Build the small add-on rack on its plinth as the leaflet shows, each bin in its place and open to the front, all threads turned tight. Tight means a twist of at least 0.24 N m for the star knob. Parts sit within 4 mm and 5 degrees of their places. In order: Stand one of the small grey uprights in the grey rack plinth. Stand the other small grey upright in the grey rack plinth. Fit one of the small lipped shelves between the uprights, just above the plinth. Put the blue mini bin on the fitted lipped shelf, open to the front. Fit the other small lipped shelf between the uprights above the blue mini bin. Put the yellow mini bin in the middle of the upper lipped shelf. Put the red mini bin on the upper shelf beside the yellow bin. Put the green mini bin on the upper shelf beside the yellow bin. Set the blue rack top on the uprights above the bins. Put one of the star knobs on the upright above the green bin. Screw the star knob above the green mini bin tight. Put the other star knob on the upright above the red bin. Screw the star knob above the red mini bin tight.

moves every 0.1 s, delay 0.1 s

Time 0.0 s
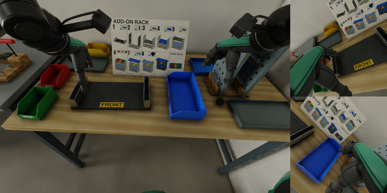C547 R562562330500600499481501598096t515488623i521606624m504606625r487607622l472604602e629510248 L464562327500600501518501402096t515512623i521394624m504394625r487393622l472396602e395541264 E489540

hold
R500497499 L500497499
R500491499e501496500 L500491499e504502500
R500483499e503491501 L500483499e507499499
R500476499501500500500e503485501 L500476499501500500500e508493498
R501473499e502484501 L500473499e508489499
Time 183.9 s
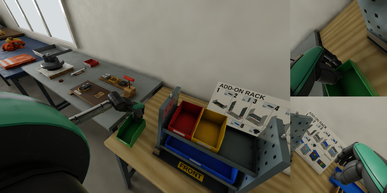C539 R634581265512592538528461588022t515528625i521565626m504565625r487565621l473567609e589591164 L496631365502600500439501421000t516461624i521447626m505447624r488450622l472450609e413584293 E536538

L500490500
hold
hold
hold
B499498501
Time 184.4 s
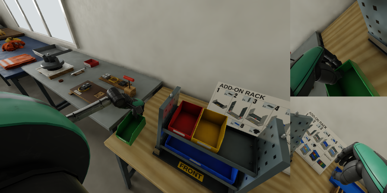C539 R634581265512592538528461588022t515528625i521565626m504565625r487565621l473567609e589591164 L496627365501600500439501421000t516461624i521447626m505447624r488450622l472450609e412582294 E536538

B496494504
B491487508
L501498498 B486479512
B482472515
B479467519
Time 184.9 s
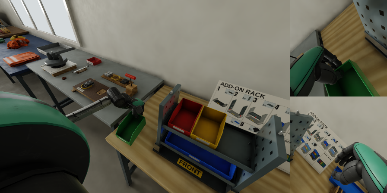C539 R635580265512592537528461588022t515528625i521565626m504565625r487565621l473567609e588590164 L496628365502600500439501421000t516461624i521447626m505447624r488450622l472450609e413582295 E535538

B476463521
B474460523
B474460523
B475460523
B476462522
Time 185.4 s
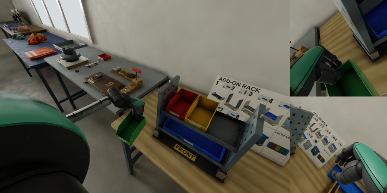C539 R634581265512592538528461588022t515528625i521565626m504565625r487565621l473567609e587591165 L496627365502600500439501421000t516461624i521447626m505447624r488450622l472450609e412582298 E536538

B477465520
B480470518
Lm499502500 B484475514
B489482511
B493490506
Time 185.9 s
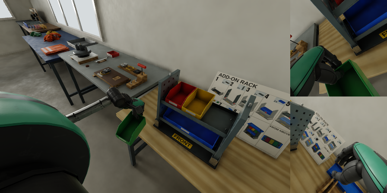C538 R634581265512592538528460587022t515528625i521565626m504565625r487565621l473567609e588591165 L496627366501600501439501421000t516461624i521447626m504447625r488450622l472450609e412582297 E536538

B498495503
B502490505
B507478511
B510463518
B513452523
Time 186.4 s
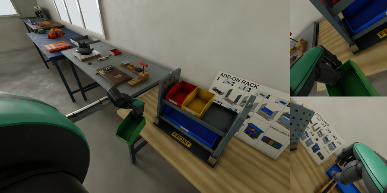C539 R635579265513592537527461588022t515528625i521565626m504565625r487565621l473567609e589590162 L497628365502600500439501421000t516461624i521447626m504448625r488450622l472450609e414582294 E535538

B515444526
B517440528
B517440529
B517443529
B515450525
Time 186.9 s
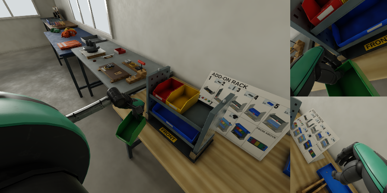C539 R634581265512592538528461588022t515528625i521565626m504565625r487565621l473567609e585591164 L496627365501600500439501421000t516461624i521447626m504448625r488450622l472450609e410582297 E536538

B512459520
B508471514
B504484508
hold
hold
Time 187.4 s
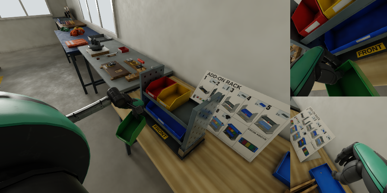C539 R634581265512592538528461588022t515528625i521565626m504565625r487565621l473567609e587591164 L495627365501600500439501421000t516461624i521447626m504448625r488450622l472450609e411582295 E536538

hold
hold
hold
hold
hold
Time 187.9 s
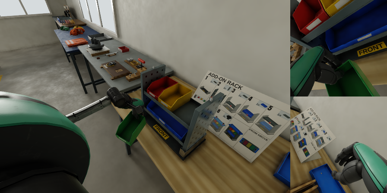C539 R634581265512592538528461588022t515528625i521565626m504565625r487565621l473567609e588591164 L496627365501600500439501421000t516461624i521447626m504448625r488450622l472450609e412582294 E536538

hold
hold
hold
L502488496
L503475492
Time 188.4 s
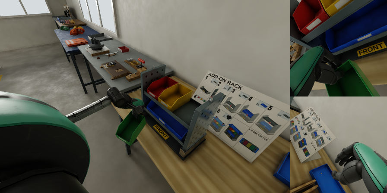C539 R634581265512592537528461588022t515528625i521565626m504565625r487565621l473567609e589591164 L496627365501600500439501421000t516461624i521447626m504448625r488450622l472450609e413582294 E535538

L504460489499500501500
L506450487
L509442486498501501500
L512441486
L515440488498502501500
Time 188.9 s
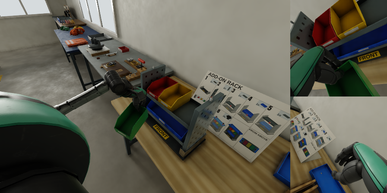C539 R634581265512592538528461588022t515528625i521565626m504565625r487565621l473567609e589591164 L499604359500600499439499421000t515461624i521447626m504448625r488450622l472450609e411577299 E536538

L519440490498503501500
L523442493498504501500
L528447496498505501500
L534452500497507501500
L541457504497508501500
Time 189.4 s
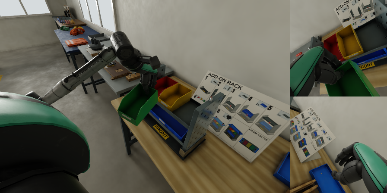C539 R634581265512592537528461588022t515528625i521565626m504565625r487565621l473567609e589591164 L510576355498600496434496425000t516461624i521447626m504448625r488450622l472450609e421568316 E536538

L549464508498509501500
L556473512498510502500
L560486514498511502500
L562498515498511501500
L561510514499509501500t500484494i499511495m501502498r500501500
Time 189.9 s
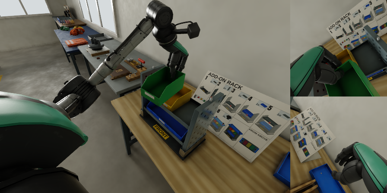C539 R634581265512592537528461588022t515528625i521565626m504565625r487565621l473567609e588590164 L537563360492599492422489439000t515461624i521447626m504448625r488450622l472450609e453563331 E536538

L558518512499508501500
L553524508499506501500
L548527504499504501500
L536524501
L524518499500500500500
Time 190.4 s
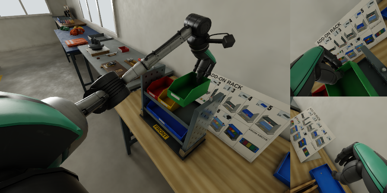C539 R634581265512592537528461588022t515528625i521565626m504565625r487565621l473567609e588591164 L565573364487599490416484449000t515461624i521448625m504447624r488449622l472450609e478560330 E536538

L512510499
Li499510496r500503499
hold
hold
L502505498499499502500
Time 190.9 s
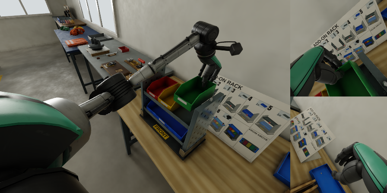C539 R634581265512592538528461588022t515528625i521565626m504565625r487565621l473567609e589591164 L569576363487599490416484448000t515461624i522447625m504447624r487450622l472450609e483560329 E536538

L504510495498498504500
L503512495499498504500
L501511498
L499514500
L499516500m500501500r501503499
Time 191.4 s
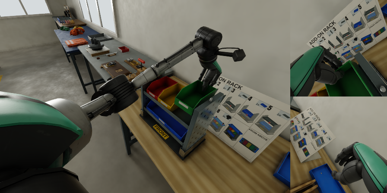C539 R634581265512592538528461588022t515528625i521565626m504565625r487565621l473567609e588591164 L570582362483598489418480447000t515461624i522447625m504448624r487450622l472450609e484561328 E536538

L499518499501500498500
L499516499503500496500
L499512499503500496500
L499507499502500497500
L499506499
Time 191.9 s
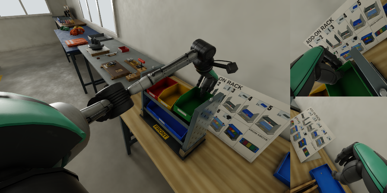C539 R634581265512592538528461588022t515528625i521565626m504565625r487565621l473567609e589591164 L570590362488599492417485446000t515461624i522447625m504447625r488450622l472450609e481567327 E536538

L499507499
L496507500500500500500
L493505501
L494505501500500501500
L497507501499500502500
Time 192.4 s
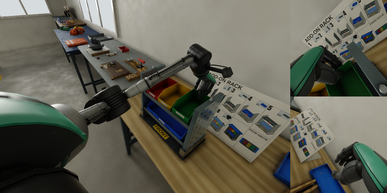C539 R634581265512592538528461588022t515528625i521565626m504565625r487565621l473567609e588591164 L568593362489599492417486446000t515461624i522447625m504447625r488450622l472450609e478569327 E536538

L501509502498500503500
L502510503497500503500
L502509503498500503500
L502507501498500502500
L501503500499500501500
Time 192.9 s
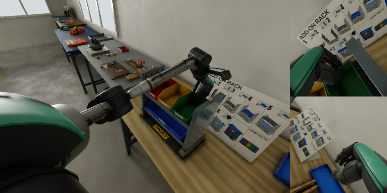C539 R634581265512592538528461588022t515528625i521565626m504565625r487565621l473567609e588591164 L569598363484598489418481447000t515461624i522448625m504447625r488450622l472450609e480569326 E536538

hold
hold
L500502500
L500500500
hold
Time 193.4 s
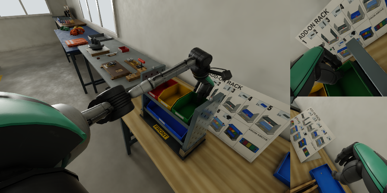C539 R634581265512592538528461588022t515528625i521565626m504565625r487565621l473567609e589591164 L569598364484598488418480447000t515461624i522448625m504448624r488450622l472450609e481569326 E536538

Lt501483494r500503498
hold
L500499500
hold
hold
hold
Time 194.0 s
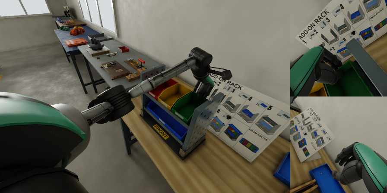C539 R634581265512592538528461588022t515528625i521565626m504565625r487565621l473567609e589591164 L569598364484598488418480447000t515461624i522448625m504447625r487450621l472450609e481569326 E536538

Lt501484494
L499501500t500492497i499505498r501502499
L499502500t500501500i500499500m500499500r500499500
Ll500499500
Lt500501500i500498500m500498500r500498500l500498500
Lt500502500i500498500m500497500r500497500l500497500
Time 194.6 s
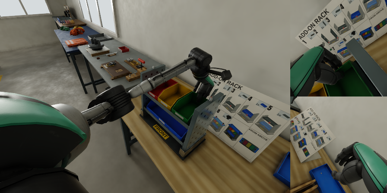C539 R634581265512592538528461588022t515528625i521565626m504565625r487565621l473567609e589591164 L569598364484598488418480447002t515463625i522446626m504447624r487450621l472450609e481569326 E536538

L500501500t500503500i500497500m500496500r500496500l500496500
Lt500508500i500490500m500491501r500489500l499488500
Lm500492501r500491500l501491500
L500499499m500494501r500491500l500490500
Lm500497500l501494500
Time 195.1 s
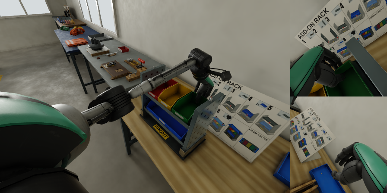C539 R634581265512592538528461588022t515528625i521565626m504565625r487565621l473567609e589591164 L569598364483598488418480447017t515470625i522437625m504438625r487440621l472439609e481569326 E536538

hold
Ll500498500
hold
hold
L500494500
L500487500
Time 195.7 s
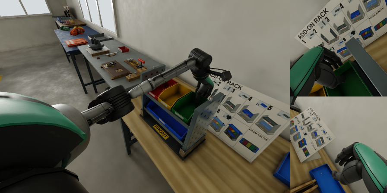C539 R634581265512592538528461588022t515528625i521565626m504565625r487565621l473567609e589591164 L569598364483598488418480447022t515472625i522435625m504435625r487435621l472433609e481569326 E536538

L500478500
L500472499
L500472499
L500479499
L500487500
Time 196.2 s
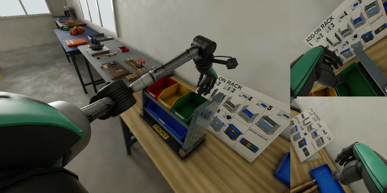C539 R634581265512592538528461588022t515528625i521565626m504565625r487565621l473567609e589591164 L569587364484598489418480447022t515472625i522435625m504435625r487435621l472433609e483565327 E536538

hold
hold
hold
E498500
E483500
E456500
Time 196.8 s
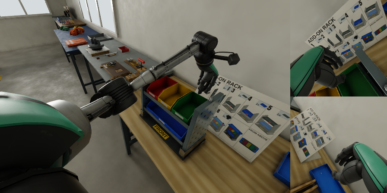C539 R634581265512592538527461588022t515528625i521565626m504565625r487565621l473567609e589591164 L569585364483598488418480447022t515472625i522435625m504435625r487435621l472433609e483563328 E535538

E422500
E389500
E364500
E349500
E347500
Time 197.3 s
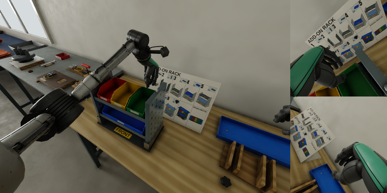C539 R604580320493592539484461591022t515528625i521565626m504565625r487565621l473567609e609590209 L500584378491598482451480415022t515472625i522435625m504435625r487435621l472433609e441563306 E508538

E356500
E377500
E407500
E443500
hold
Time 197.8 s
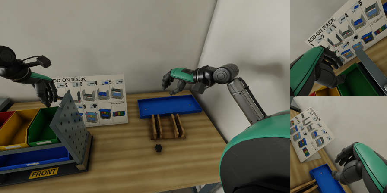C539 R526580361471592526432461561022t515528625i521565626m504565625r487565621l473567609e600590278 L410584343504598480514480403022t515472625i522435625m504435625r487435621l472433609e407563250 E470538

hold
hold
hold
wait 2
R503508506498503497500
R505518513495506494500
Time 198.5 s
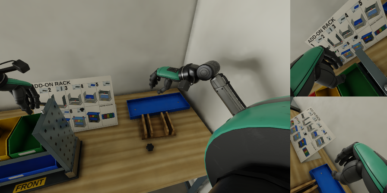C539 R518580362469592525428461557022t515528625i521565626m504565625r487565621l473567609e596590284 L403584336505598480521480404022t515472625i522435625m504435625r487435621l472433609e406563243 E466538

R509530524491511491500
R512538532488515488500
R515545539484518485500
R516548543482519485500
R517551543481519486500
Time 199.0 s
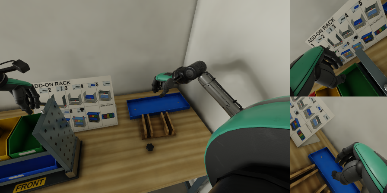C539 R523597375490599511437485576022t515528625i521565626m504565625r487565621l473567609e596585294 L403584336505598480521480404022t515472625i522435625m504435625r487435621l472433609e406563243 E466538

R517553542481519488500
R515555538482518490500
R513556534484516492500
R511554529486513494500
R509549523489510496500
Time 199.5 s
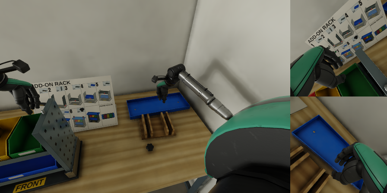C539 R532625394508597478464524590022t515528625i521565626m504565625r487565621l473567609e581582312 L403584336505598480521480404022t515472625i522435625m504435625r487435621l472433609e406563243 E466538

R506537516493507497500
R504525509496505498500
R501511504
R500503501
hold
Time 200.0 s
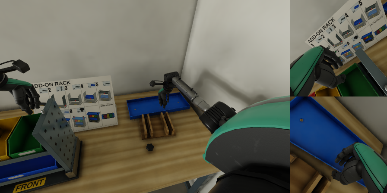C539 R536641401509593464477538590022t515528625i521565626m504565625r487565621l473567609e567580319 L403584336505598480521480404022t515472625i522435625m504435625r487435621l472433609e406563243 E466538

R500500500500500500500
R500500500
hold
hold
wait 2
R500499501
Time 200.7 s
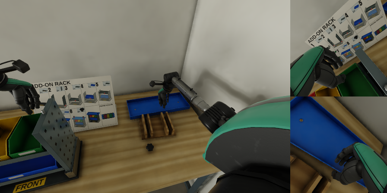C539 R535641402509593464477537590022t515528625i521565626m504565625r487565621l473567609e566580319 L403584336505598480521480404022t515472625i522435625m504435625r487435621l472433609e406563243 E466538

hold
hold
hold
R501507499
R501515499500500499500
R501522498
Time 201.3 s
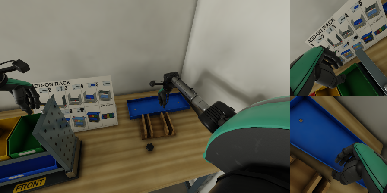C539 R535642402509593464477537590022t515528625i521565626m504565625r487565621l473567609e566580319 L403584336505598480521480404022t515472625i522435625m504435625r487435621l472433609e406563243 E466538

R501523499
R501521499
R500516500
R500509500
hold
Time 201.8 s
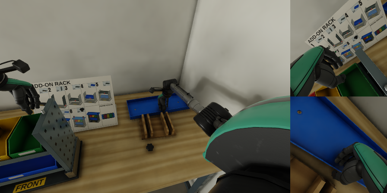C539 R536653402510593464477538590022t515528625i521565626m504565625r487565621l473567609e562581319 L403584336505598480521480404022t515472625i522435625m504435625r487435621l472433609e406563243 E466538

hold
R500500503504500501500
R499501506508500502500
R498501508511500503500i501501500
R498501509512500504500
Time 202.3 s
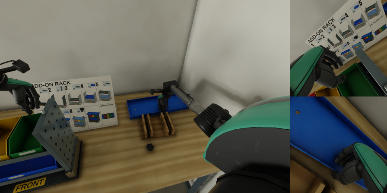C539 R535654403509595469477533592022t515527625i521564625m504565625r487565621l473567609e563582318 L403584336505598480521480404022t515472625i522435625m504435625r487435621l472433609e406563243 E466538

R498502510512501504500t501504499
R498502510512501503500t501507498 L500500500
R497502511512500503500t501510498
R497503510512500503500t501509498r500498500l500499500
R498503508510500503500t501512498i499498500m500499500r500495500l500495500
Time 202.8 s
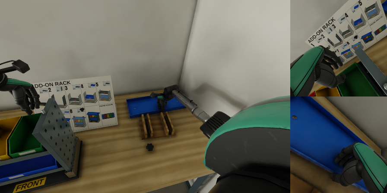C539 R534655408503599488476512596027t514523625i522564625m504565625r487565621l473567609e568587313 L403584336505598480521480404022t515472625i522435625m504435625r487435621l472433609e406563244 E466538

R499503504508500503500t502516497i499495499m500497499
R501502499t502522495i499493498m500496499
R501502495502500500500t502518495
R501501495t501510498i500498500r500498500l500498500
R500500498t500502500i500501501r500497500
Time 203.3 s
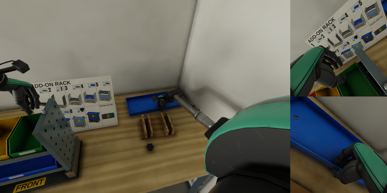C539 R534655409500600500476500597008t515536623i520558623m504561624r487561621l473562609e571589309 L403584336505598480521480404022t515472625i522435625m504435625r487435621l472433609e406563243 E466538

Rt500499501i500502501m500500501l500498500
Rt500498501r500498500l500498500
Rt500501500i500500501m500499501r500498500l500498500
Rt502515495i500493498m500495499l500498500
Rt504529486i500485494m501491497r500498500l500498500
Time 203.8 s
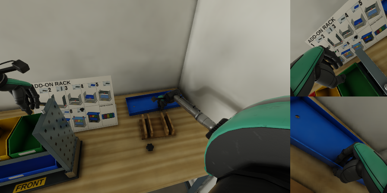C539 R534655409500600500476500597007t515537623i520558624m504560625r487557621l473559609e572589309 L403584336505598480521480404022t515472625i522435625m504435625r487435621l472433609e406563243 E466538

Rt505535480i499482491m501489495
Rt504531482i499483492m500493497r501493497
Rt505531482i500482492m500492497l500498500
Ri503481492
Rt506532481i500480491m501491496l500497500
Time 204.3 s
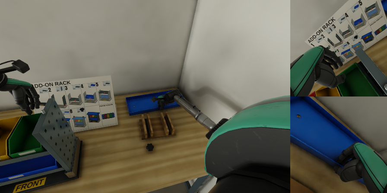C539 R534655409500600500475500597000t516543622i522554624m504555624r487556621l472557609e572589309 L403584336505598480521480404022t515472625i522435625m504435625r487435621l472433609e406563243 E466538

Rt505533480i496481491
hold
R500499500l501497499
R500492501
R500483503
R499475504
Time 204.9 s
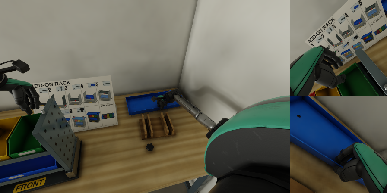C539 R534654409500600500475500597000t516542622i523553624m505555624r487555621l473555609e572589308 L403584336505598480521480404022t515472625i522435625m504435625r487435621l472433609e406563243 E466538

R499472505
R499471504
R499471504500500501500
R499471504i496480489r501495498l502496499
R499472505501500500500
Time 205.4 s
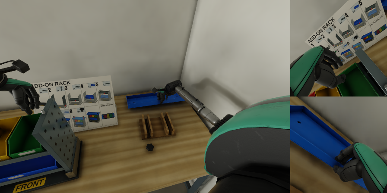C539 R533641411499600499475500597000t517543622i523554624m505555624r487555621l473557610e575586310 L403584336505598480521480404022t515472625i522435625m504435625r487435621l472433609e406563243 E466538

R499473504
R499472504t504531482i497478488m500492496l502494498
R499471504
R499472504501500500500i498475487
R498474504
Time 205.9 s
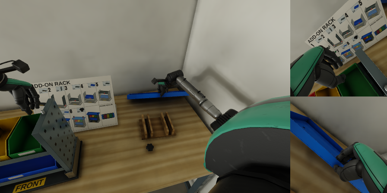C539 R532628413499600499474501597000t518544621i522557625m504555624r488553621l473556609e575583313 L403584336505598480521480404022t515472625i522435625m504435625r487435621l472433609e406563243 E466538

R499478502
R499486501502500500500
hold
hold
Rt502530483r500497499l501499499
